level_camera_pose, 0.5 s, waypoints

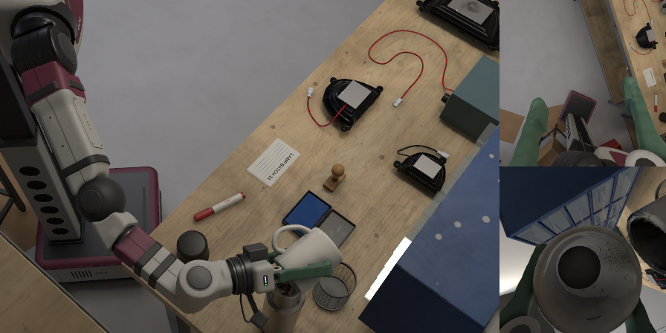R 154 989 394, 95 16 29, -31 72 62, 87. L -224 790 1248, 43 90 7, 68 -27 -68, 100. Camera 1301, 4 86 51, 100 -5 0
R539747349595516529469572562087 L444697562543590507568473432100

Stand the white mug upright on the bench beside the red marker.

R540749358580545539442573536078
